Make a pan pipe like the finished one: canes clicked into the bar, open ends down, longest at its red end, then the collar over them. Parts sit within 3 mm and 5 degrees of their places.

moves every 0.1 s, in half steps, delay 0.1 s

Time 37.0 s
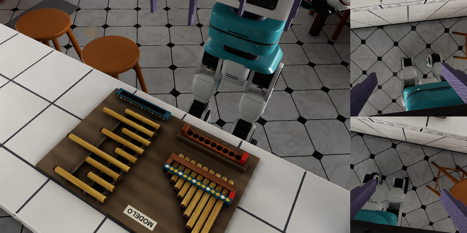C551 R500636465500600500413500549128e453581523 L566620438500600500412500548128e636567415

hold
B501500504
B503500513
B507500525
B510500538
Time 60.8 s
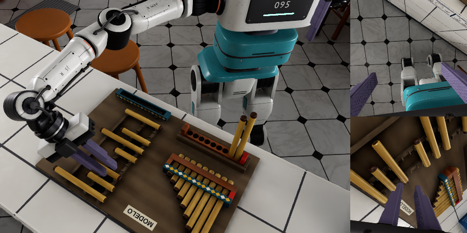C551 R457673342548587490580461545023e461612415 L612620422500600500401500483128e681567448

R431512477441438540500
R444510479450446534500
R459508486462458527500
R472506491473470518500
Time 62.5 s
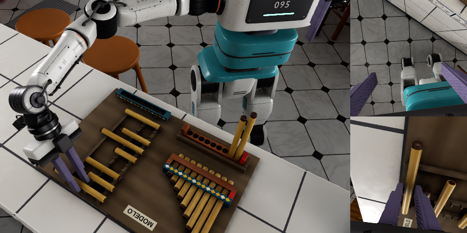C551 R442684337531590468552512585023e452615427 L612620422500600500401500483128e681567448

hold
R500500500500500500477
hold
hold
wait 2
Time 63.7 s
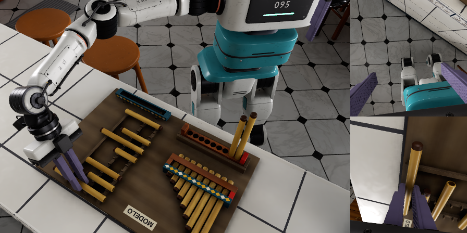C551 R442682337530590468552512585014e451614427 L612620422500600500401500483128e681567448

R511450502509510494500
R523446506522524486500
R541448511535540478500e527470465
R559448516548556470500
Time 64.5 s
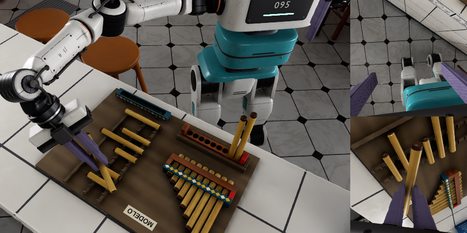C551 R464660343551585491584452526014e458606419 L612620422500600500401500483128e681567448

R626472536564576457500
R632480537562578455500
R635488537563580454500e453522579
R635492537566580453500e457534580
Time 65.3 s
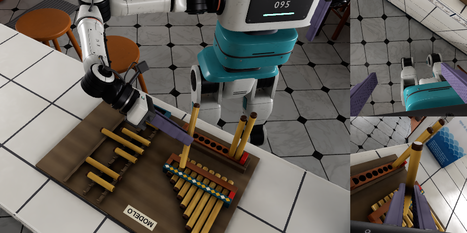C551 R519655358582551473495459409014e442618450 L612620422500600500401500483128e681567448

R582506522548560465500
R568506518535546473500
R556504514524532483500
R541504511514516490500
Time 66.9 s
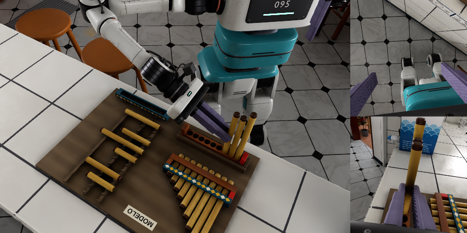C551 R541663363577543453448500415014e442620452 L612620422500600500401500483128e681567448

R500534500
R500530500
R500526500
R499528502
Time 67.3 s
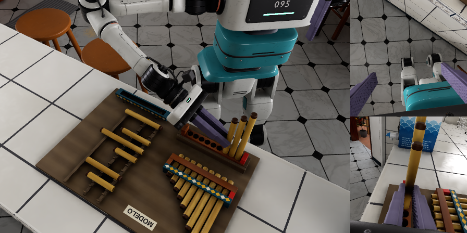C551 R541667363578541452448499415014e442620450 L612620422500600500401500483128e681567448

hold
R497514501
R497502501
R499496502
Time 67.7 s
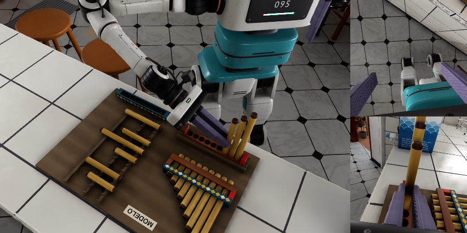C551 R541667363578541452448500415014e442620451 L612620422500600500401500483128e681567448

R499492502
R500492500
hold
hold
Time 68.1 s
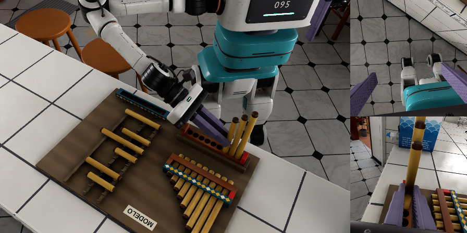C551 R541666363577543453448500415014e442620451 L612620422500600500401500483128e681567448

hold
R500504500
R500510500500500500510
R500508500500500500509
hold
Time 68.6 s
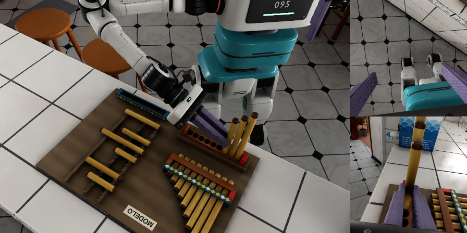C551 R541667363577542453448500415014e442620451 L612620422500600500401500483128e681567448

hold
hold
hold
R499498502
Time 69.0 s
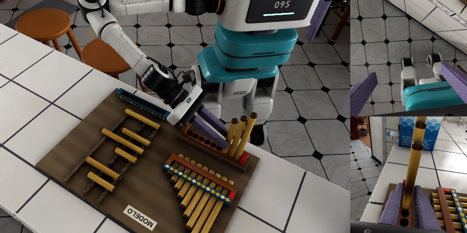C551 R541667363577543453448500415023e442620451 L612620422500600500401500483128e681567448

R491492506
R480486511
R464480517
R448478520502500501500
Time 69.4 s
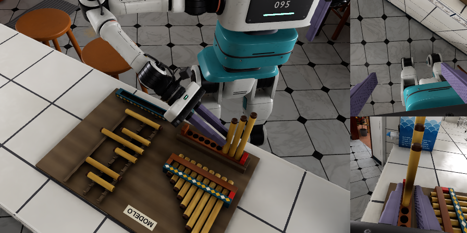C551 R537665365577543453448500415023e441621457 L612620422500600500401500483128e681567448

R430488517504498505500
R416502513506498512500
R399512509511500520500e499514543
R381520508515500525500e500510532
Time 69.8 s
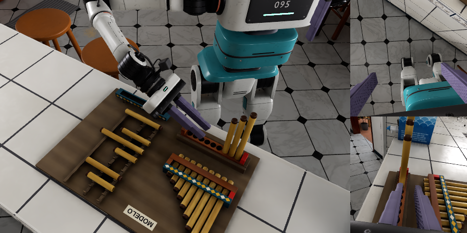C551 R519664369573551455448500415023e441624468 L612620422500600500401500483128e681567448

R366526508516500526500e501504520
R358530509517500529500e500500510
R361530509517500529500e500498500
R371530508517500529500
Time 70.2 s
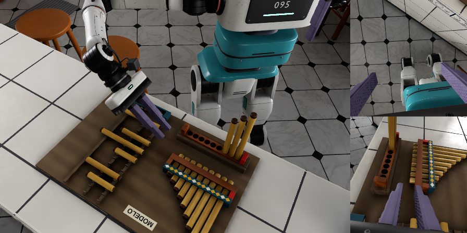C551 R489670371561570463448500414023e441624471 L612620422500600500401500483128e681567448

R389526506515500527500
R409524505515500527500
R432520504513500523500
R451514500511500520500
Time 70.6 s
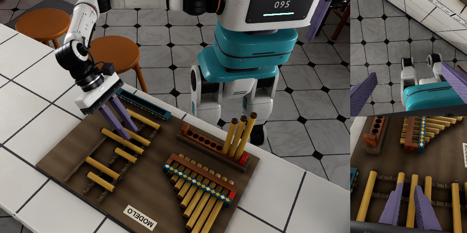C551 R469675373548583471448500414023e441622468 L612620422500600500401500483128e681567448

R471510500506500512500
R488506499
R497504501501500503500
hold
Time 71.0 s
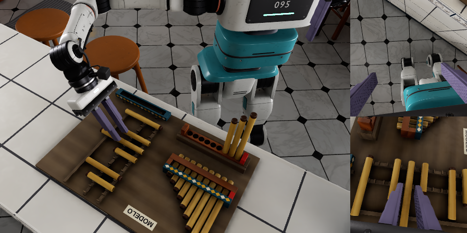C551 R465676373543587474448500414023e441621466 L612620422500600500401500483128e681567448

hold
R500510500
R500520500
R500530500
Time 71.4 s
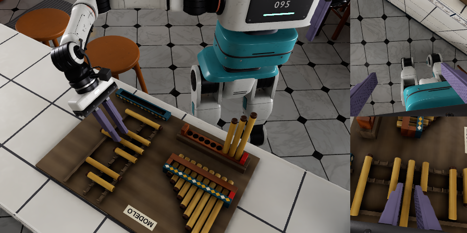C551 R465678373543587474448500414023e441621466 L612620422500600500401500483128e681567448

R500534500
R500526500
R500516500
R500508500
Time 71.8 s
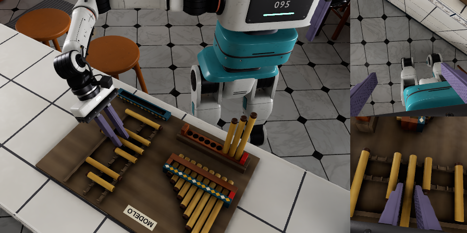C551 R465684373543587474448500414023e441621466 L612620422500600500401500483128e681567448

hold
hold
R498500499500500500477
hold
R500500500
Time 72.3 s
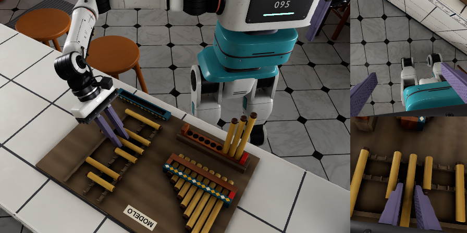C551 R465684373543587474448500414023e441621466 L612620422500600500401500483128e681567448

hold
hold
hold
R500488500e501510498
R500474500e500508500
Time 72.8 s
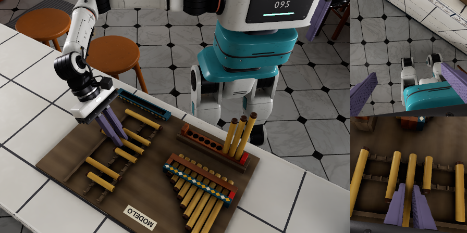C551 R465684373543587474448500414014e441621466 L612620422500600500401500483128e681567448

R503460499496496502500
R507450500492490504500
R518448498480476511500
R529450496466462521500
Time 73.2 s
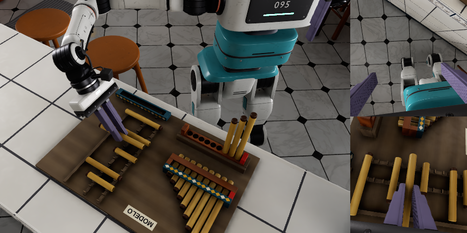C551 R466675373542586472453494412014e441622467 L612620422500600500401500483128e681567448

R542448495452444528500
R553446493441432532500e503518531
R566452492436426536500e503520534
R579458491435424538500e504524529
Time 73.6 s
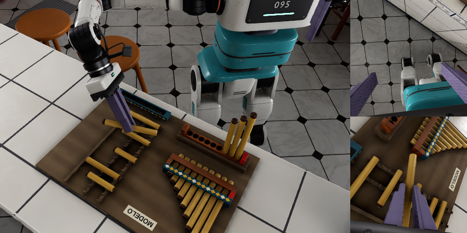C551 R476663372537582457500454411014e441625474 L612620422500600500401500483128e681567448

R589466491435424538500
R596472491433424537500
R601482491433422537500
R599488490435422538500e499510494
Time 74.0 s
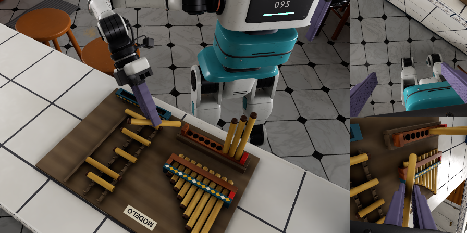C551 R496657370544569442558430459014e442628477 L612620422500600500401500483128e681567448

R598494492435422538500e498508482
R595498492433422537500e499502470
R588502492433424537500e498494460
R579502494436426536500e497492454
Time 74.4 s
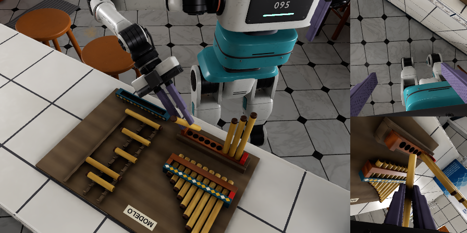C551 R517655368560556442579450534014e441628471 L612620422500600500401500483128e681567448

R568506496443434534500
R558506496451444529500
R548510497464458521500
R538508497475472515500
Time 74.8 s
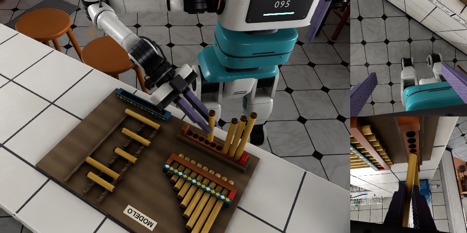C551 R531657366572550452560490580014e441624460 L612620422500600500401500483128e681566448

R528506498487486508500
R520506499495494504500
R512504501
R504502501
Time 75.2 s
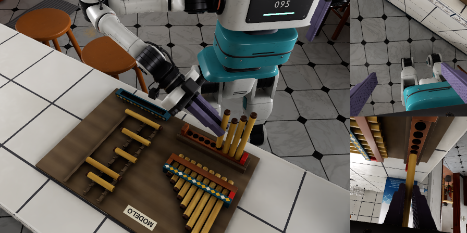C551 R537658366574550455552500586014e442622456 L612620422500600500401500483128e681566448

hold
hold
R498506499
R499510497
R501512498
